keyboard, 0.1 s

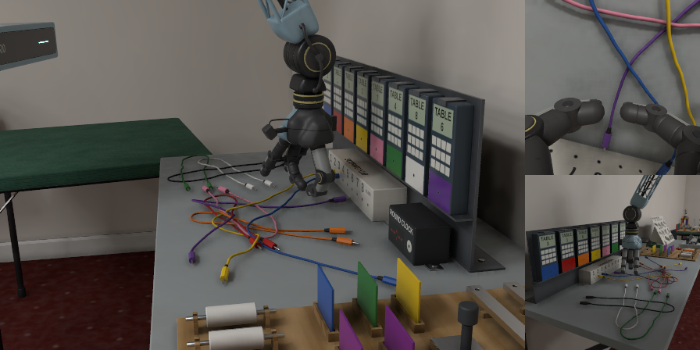R 81 374 1213, -2 100 5, -47 -5 88, 16, tips 0 -21 158, 30 125 157, 0 18 160, -30 125 157. Base. Camera 411, -1 27 96, 100 3 0

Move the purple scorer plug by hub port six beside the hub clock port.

> x1
